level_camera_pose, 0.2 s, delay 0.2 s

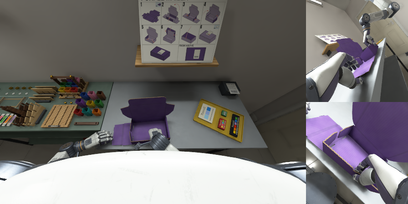R 1 696 148, 4 98 -21, -21 21 95, 0, tips 15 39 124, 20 52 126, 4 51 124, -13 48 122, -28 49 109. L -292 715 155, 66 69 29, -64 72 -28, 33, tips 15 -23 124, 21 -71 126, 4 -71 125, -13 -72 121, -28 -73 109. Base. Head 0 57. Camera 1547, 0 84 54, 100 0 0
R500674287504598479479521595000t500500500i500500500m500500500r500500500l500500500 L427679289566569529436572472033t500500500i500500500m500500500r500500500l500500500 B500500500 E500500

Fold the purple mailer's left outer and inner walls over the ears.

R500668289505596471479529593000t501530485i499481491m500497498r501494497 L433679289566570528436572472033t501501499i501500500m500501500
